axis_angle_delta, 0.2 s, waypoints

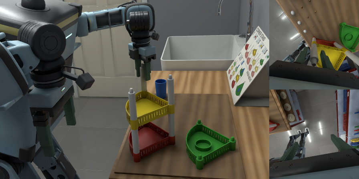R 268 -373 327, 0 0 -100, 0 -100 0, 110. L 356 190 237, 0 0 -100, 71 -71 0, 44. Base. Camera 551 -901 676, -19 89 -41, 98 18 -7

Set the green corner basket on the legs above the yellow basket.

right position: 0.0 0.0 0.0
left position: 0.4 0.0 4.4; rotation: 0.03 0.02 1.00 1.3
base: 0.0 0.0 0.0
